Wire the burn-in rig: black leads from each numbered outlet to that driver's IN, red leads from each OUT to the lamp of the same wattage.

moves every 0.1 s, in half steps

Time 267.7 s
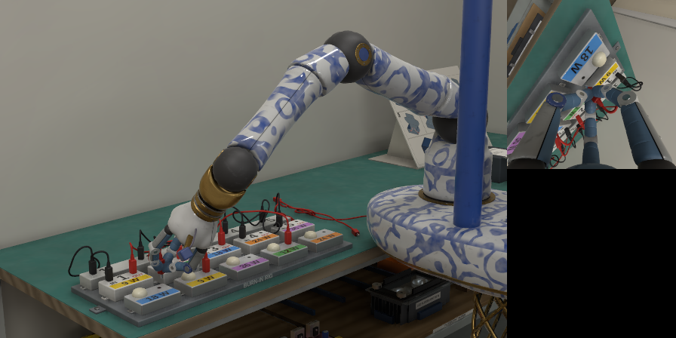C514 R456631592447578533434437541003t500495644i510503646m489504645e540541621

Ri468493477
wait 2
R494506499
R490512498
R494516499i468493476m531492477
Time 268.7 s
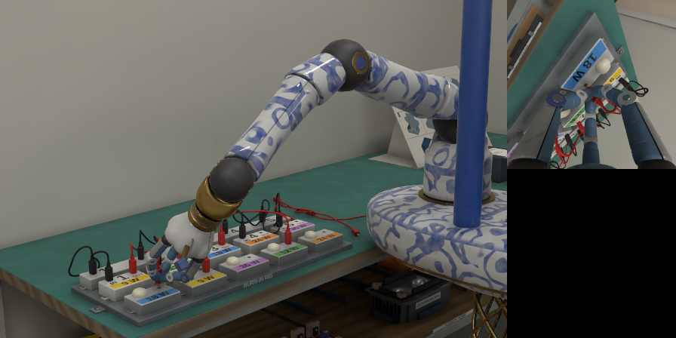C514 R455636592447578533434437541003t500495644i510503646m489504645e539545620

R500514500
R500516500
R500518500
R500516502
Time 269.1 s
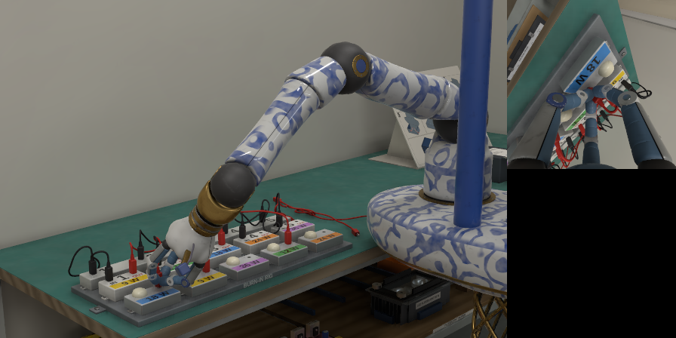C514 R455638592446578533434437541002t500496644i510504646m489505645e539547619

hold
hold
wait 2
R500504500t500501499i483494490m517494490
R500498498t500501500i499500500m501500500
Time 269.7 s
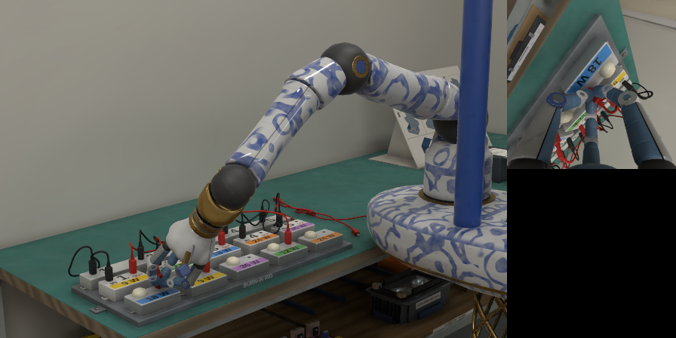C514 R455638592446578533434437541003t500495644i511504646m489505646e539547619

R505490497t500499500i501500500m499500500
R509480494t500498500i501501500m499501500
R516466491t500497500i501501499m499501499
R518456489t500497500i501502499m499502499
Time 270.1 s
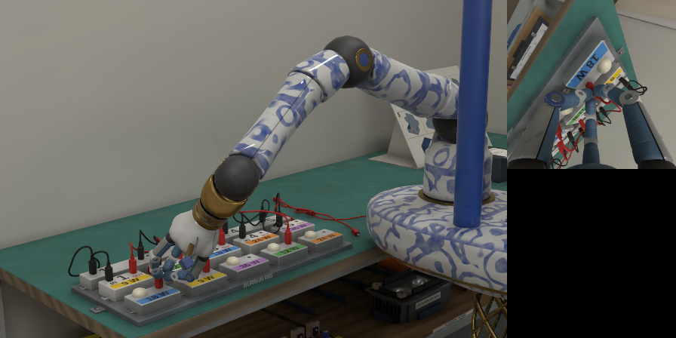C514 R458633590447578533434437541007t500493644i512505646m487506646e540544619

R521446498504492493500t500491501i504504500m496504500
R522440515505484485500t500490502m497503501
R523440549507472477500t500491502i503503501
R524450582508464471500
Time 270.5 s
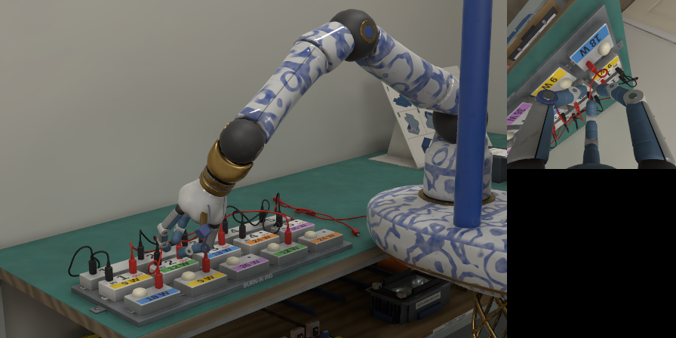C514 R462621596452583528421445527020t500483646i516509646m484509646e543532626

R523460609506462469500t500497501e509432608
R521470620506460469500i501501500e510442614
R518478626504458470500
R518484624504460472500
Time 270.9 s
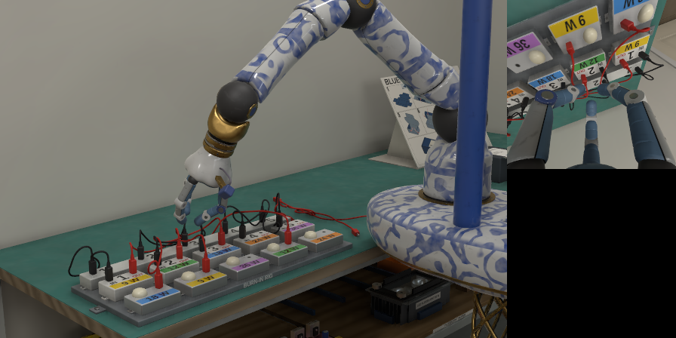C514 R467616621463591519407462500022t500481646i517509646m483509646e546519649

R516488615503462476500
R513488607500464478500
R511488588500468480500
R510488573500472482500
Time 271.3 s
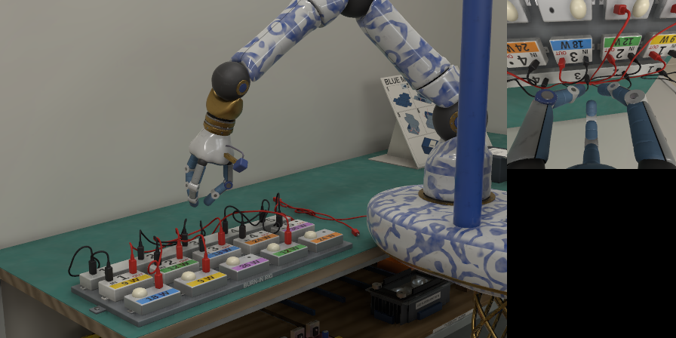C514 R470613641473596512406476475022t500481646i517510646m483509646e550514667

R506488552499476485500
R503488535500480490500
R502492519501488494500
hold
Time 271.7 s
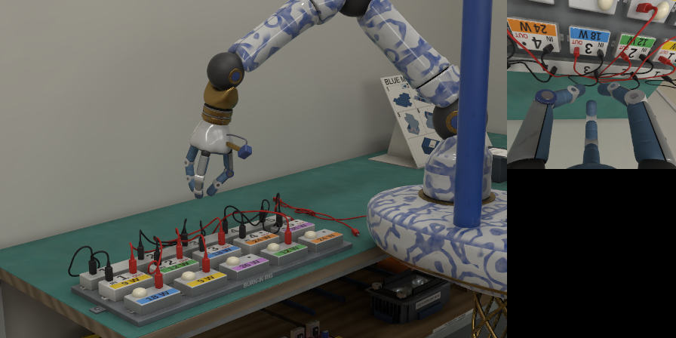C514 R471611648478597509408482464022t500481646i517510646m483509646e551514674

R500500500500500500500
hold
hold
B498494500
R500498500 B493483500
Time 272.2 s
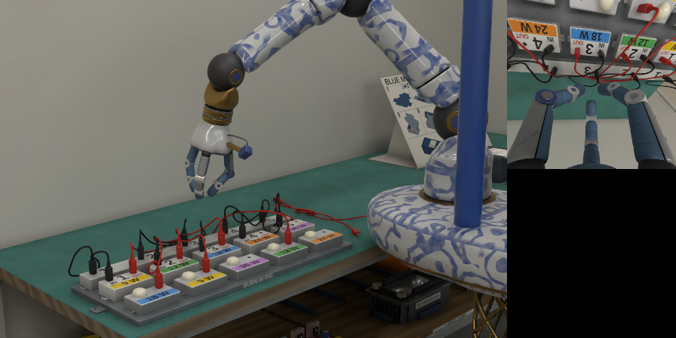C514 R472612648478597509408483464023t500481646i517510646m483509646e551515674

B489471500
B485462499
B483457499
B483456499
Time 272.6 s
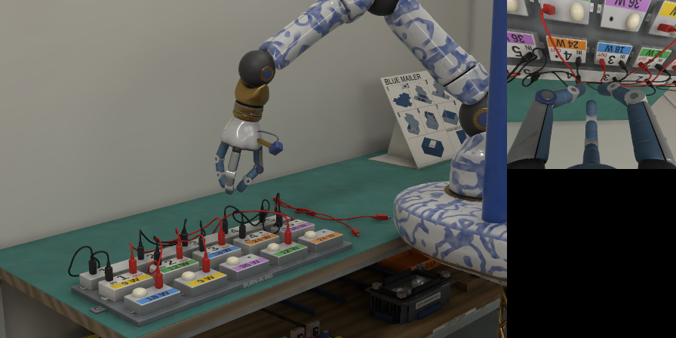C514 R488611655478597509408482465023t500481646i517510646m483509646e566515680

B484458500
B486463500
B490472500
B494484500
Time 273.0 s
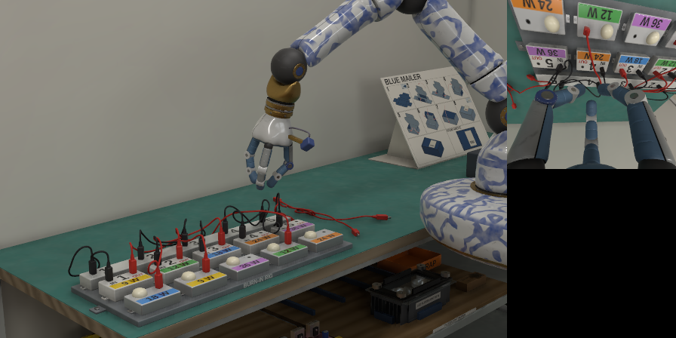C514 R503611661478597509408482465023t500481646i517510646m483509646e582514687

hold
hold
hold
hold
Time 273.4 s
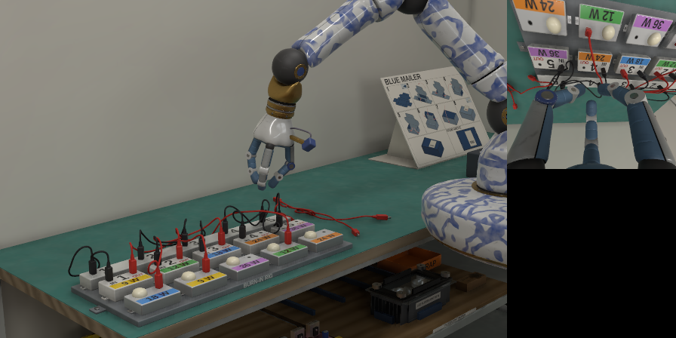C514 R503611661478597509408482465023t500481646i517510646m483509646e583514687

hold
hold
R505482505t500496500i503502500m497502500
R509466516500498500500
R518472542501492494500
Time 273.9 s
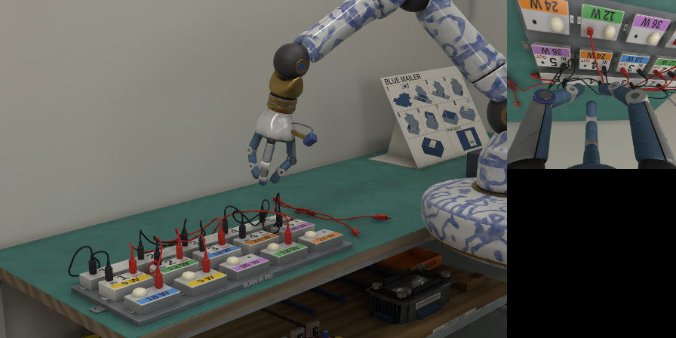C514 R504608663478597509408482464027t500478646i519511646m482510646e585513688

R523492568504482489500
R527514591505474483500
R528530604506468479500
R529542610507466477500
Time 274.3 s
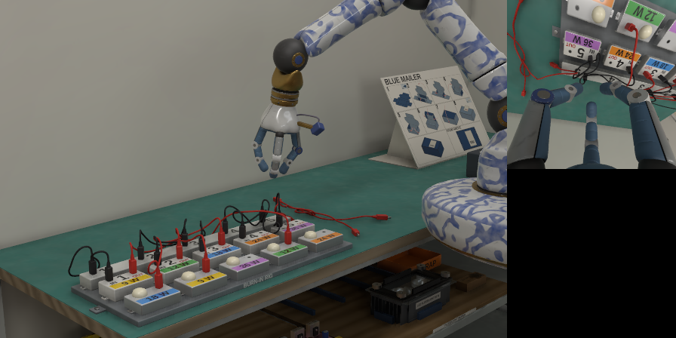C514 R509610680487599509415494448030t500477646i520511646m481511646e588513697

R529550608505464475500
R525552597505466476500
R522554584502468478500
R518552565502472482500
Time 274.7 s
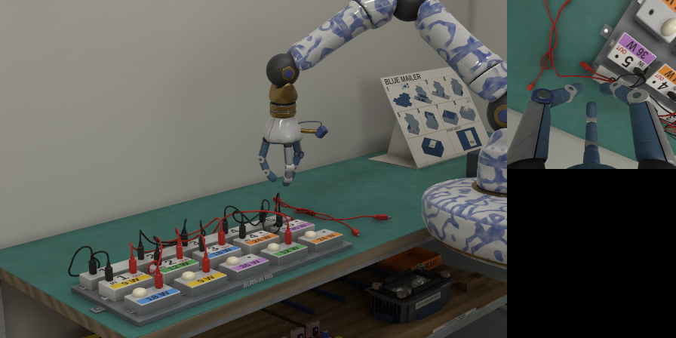C514 R515621701502599510431509428030t500477646i520511646m481511646e585521708

R511550547501478486500
R507542526502486492500
R502532511501494496500e489522514
R501518504500498498500
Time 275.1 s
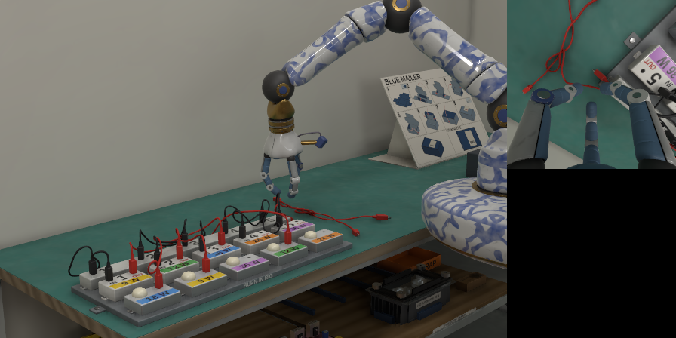C514 R517630708508599511441514421030t500477646i520511646m481511646e582527713

R500508502
hold
hold
hold
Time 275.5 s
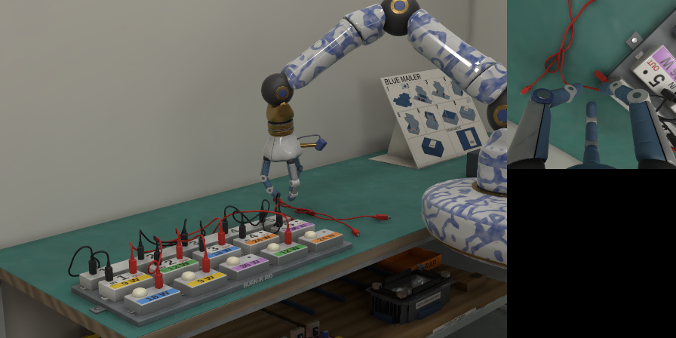C514 R517631708508599511441514421030t500477646i520511646m481511646e581528713

R499524494507498495500
R500546488512496492500
R499546484
R503530484502500498500
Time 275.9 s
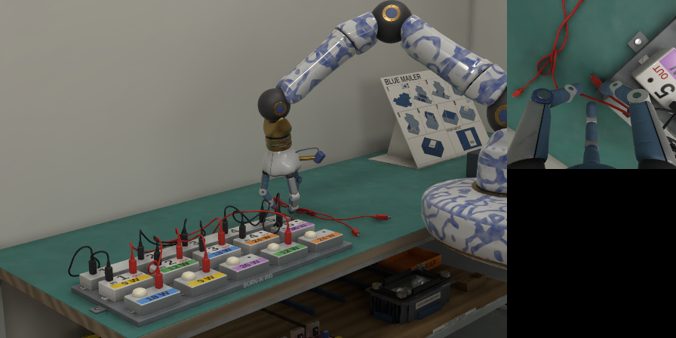C514 R517639706512598516443520420030t500477646i520511646m481511646e576532710

R508524489
R509522494
R510520500
R510516502
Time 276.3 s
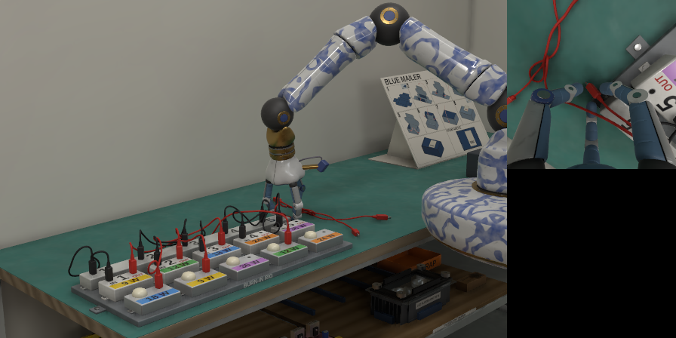C514 R519643705512598516443520421030t500477646i520511646m481511646e575533710

R506510501
R502504500
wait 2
R500504500t500505500i496498500m504498500
R500506500
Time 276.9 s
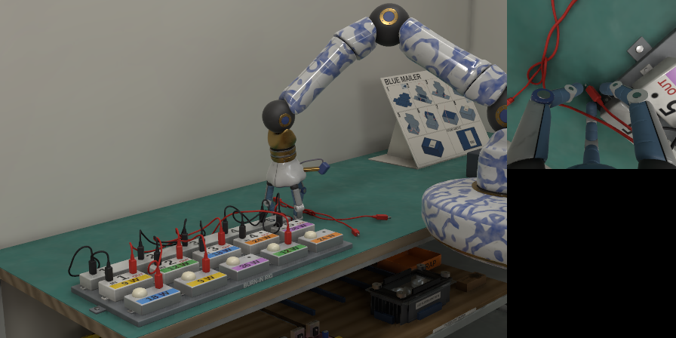C514 R519644705512598516443520421028t500478646i519511646m481511646e575534710

R502508500t500505500i496498500
Rt500505500i496498500m503499501
R500502500t500505500i496498500m503499501
Rt500505500i496498500m503499501
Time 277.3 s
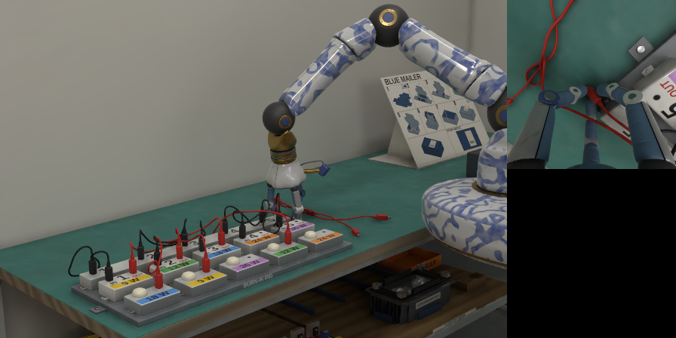C514 R519645705512598516442520421016t500485647i515509647m486507646e575534710

Rt500505500i496497500m504499500
Rt500505500i496497500m502500500
Rt500503499i495497498m505498498
Rt500510494i485492491m515492491
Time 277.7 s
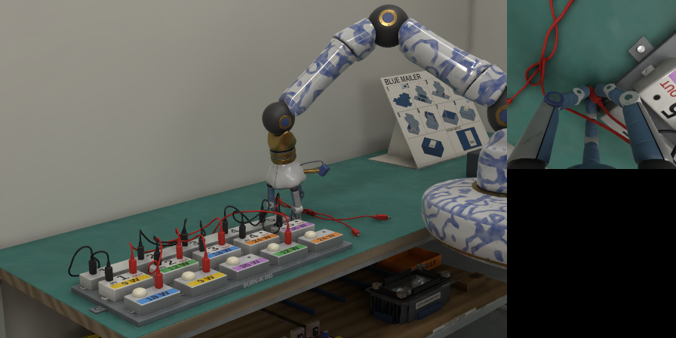C514 R519645705512598516443520421011t500488647i513507647m487506647e575534710

Rt500517489i477487483m524487483
Rt500519488i474486481m526486481
Rt500516490i475488482
Rm525488482
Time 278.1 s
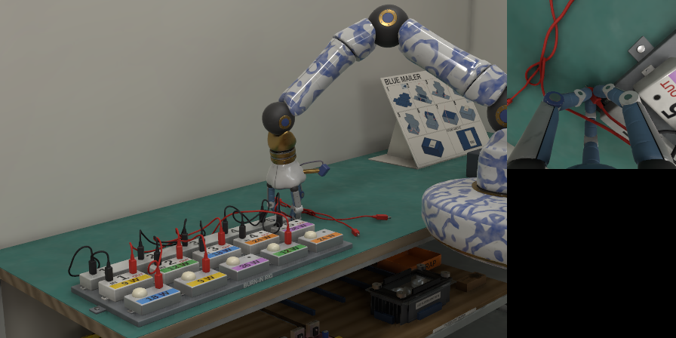C514 R519645705512598516443520421005t500492644i511505646m489504645e575534710

hold
Ri474489482
hold
R500494500
R500486500
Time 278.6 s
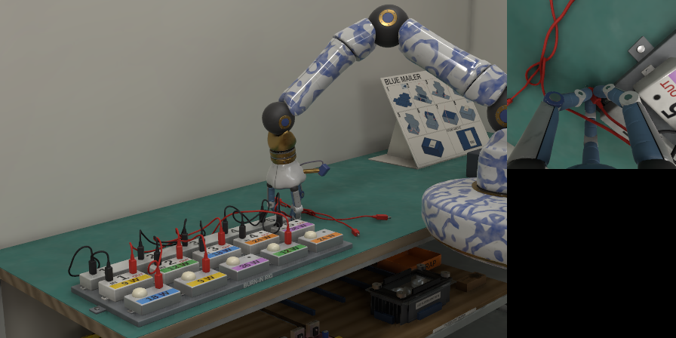C514 R519645705512598516443520421005t500493644i511506646m489504645e575534710

R500478500t500513492m526489482
R500474498498500502500
R503464496487504516500
R506458491471506531500
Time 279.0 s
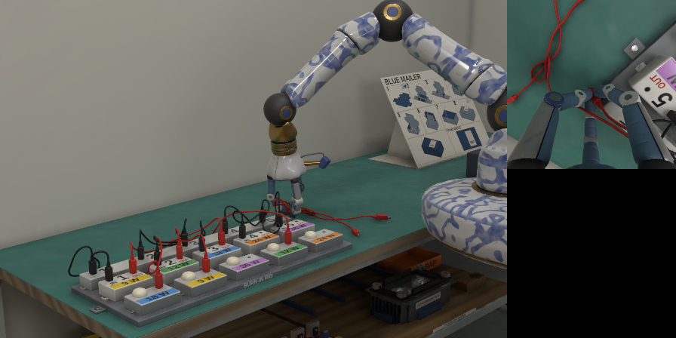C514 R519640705508599513441515421005t500493644i511506646m489504645e579529712

R509460484457510540500i474489481m526490482
R511466476450512545500e601474577
R510472469447512549500e604498590
R511474464448512547500
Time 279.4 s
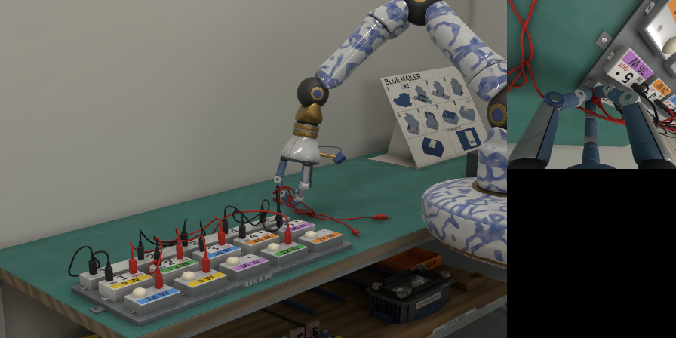C514 R521632699477595480437470428005t500493644i511506646m489504645e598523726

R511478457453510540500
R511486455461506531500t500512493i473490481m527491481
R507500463476502520500
R505512476
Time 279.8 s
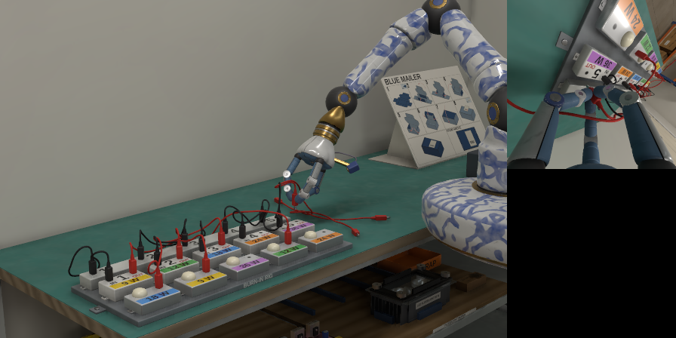C514 R522629689456580458444439444005t500493644i511506646m489504645e611530739

R502512488
R501506496t500515491i476486482m525488482
hold
hold
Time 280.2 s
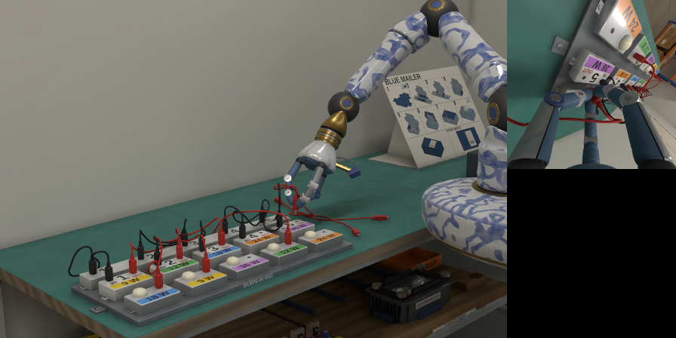C514 R522631688455579457444438444004t500493644i511505646m489504645e610531740

hold
hold
hold
R502504492505500495500
R500508488512500490500
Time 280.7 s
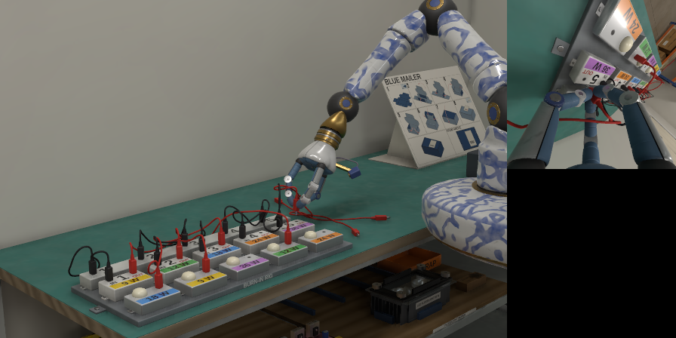C514 R523632687457581459443441443004t500493644i511505646m489504645e609530738

R500512490
R500516498
R502516502
R500514500
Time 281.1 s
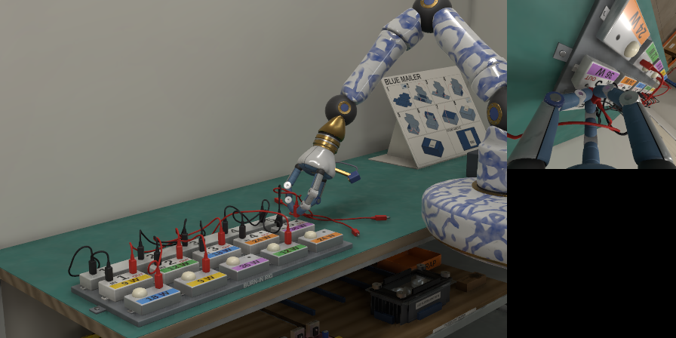C514 R523635686459583462442444441004t500493644i511505646m489504645e604528735

R498512500
R500514500
R500518500
R500520498500500498500
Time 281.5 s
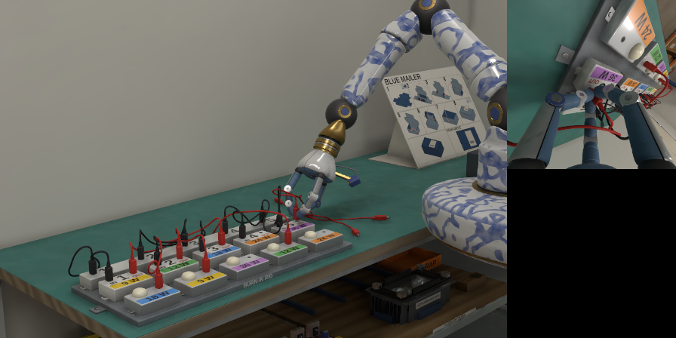C514 R523637687459583462442444441002t500496642i511505645m489503645e603529735

R498516498
Rt500510494i475486482
hold
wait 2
R498504498t500505497i486493492m514495492
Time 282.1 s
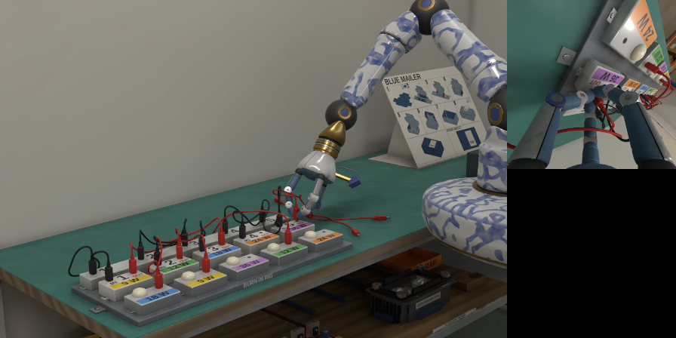C514 R523638687459583462442444441002t500497642i511505645m489503645e603530735

R500500500t500500501i499500500m501500500
R500498500t500499500i501501500m499501500
R500494498503500496500t500499500i501501500m499501500
R497488493516500483500t500498499i501501499m499501499
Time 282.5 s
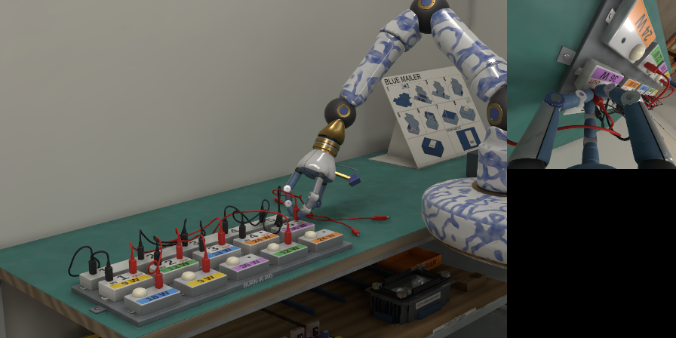C514 R523637687461585464440447440006t500495642i513507646m487504646e603529734

R492482490529500469500t500497499i501501499m499501499
R490476488534500462500t500490502i505503500m495504500
R490476490536500460500t500487504m494506501
R490478490536500460500t500488504i503502501m496505502
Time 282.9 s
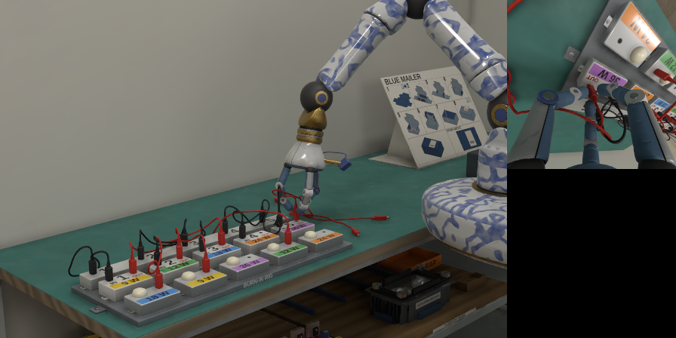C514 R522634686482597483432476431018t500486644i517509646m483507645e592519714

R490480490534502462500t500494502i501501501m499503501
R495486495523502476500t500498501i500501501
R498494498510500490500
hold
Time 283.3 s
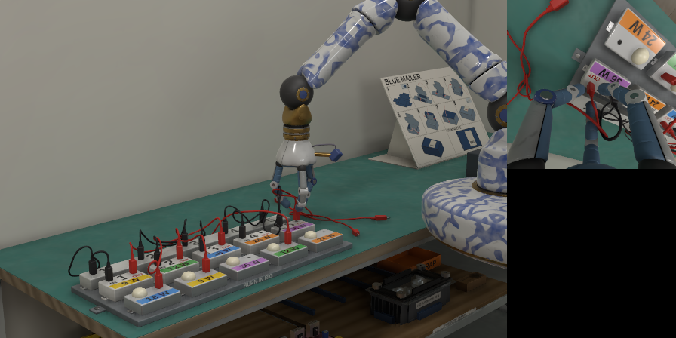C514 R521631685500600500429500430025t500480646i518510647m482510646e584519704

R500500500
hold
hold
R502500502t500505500i495497500m504498500
R501502506
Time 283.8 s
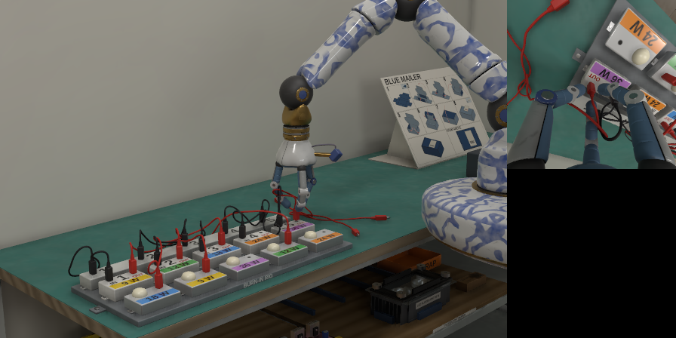C514 R521631685500600500429500429021t500482646i516509647m483509646e584519704

Rt500505500i495497500
Rt500505500i495497500m504498500
Rt500505500i495497500m504498500
Rt500505500i495497499m504498500
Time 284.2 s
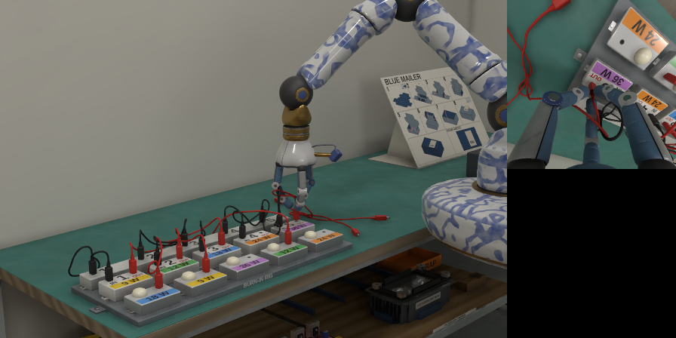C514 R521631686500600500429500429009t500489647i510506647m488507647e584519704

Rt500505500i497498499m504498500
Rt500505500i500500499m504498500
Rt500499500m504498500
Rt500499500m503498500
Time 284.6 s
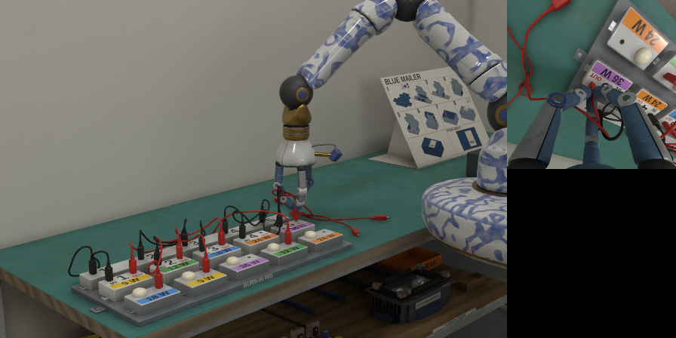C514 R521631686500600500429500429005t500491647i510505646m490506647e584519704

Rt500507496i491495496m508495495
Rt500515492i483491490m515491489
R502504500t500519489i478488485m521488484
R502508500t500515492i481489488m518490488
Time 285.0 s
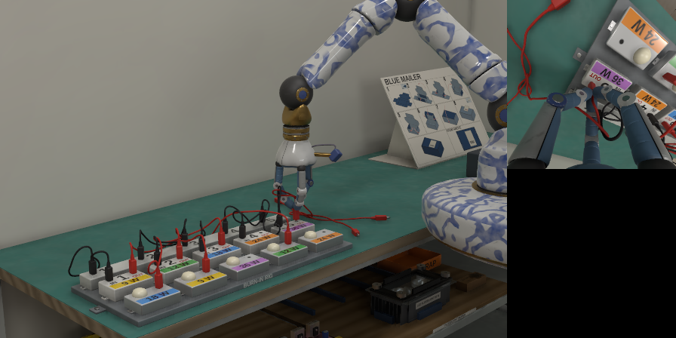C514 R521631686500600500429500429002t500493646i509506646m491505646e584519704

R502512500t500516491i479488486m520488486
R502518500i478487485m521488485
R502524502t500516491
R504528503
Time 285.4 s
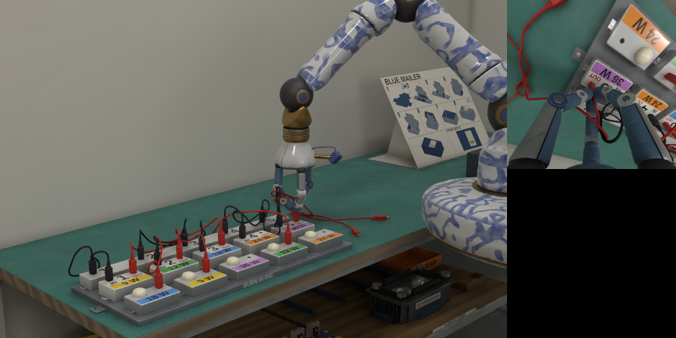C514 R521632686499600500429499429002t500494646i508506646m491505646e583520705

R504528501
hold
hold
R502518502
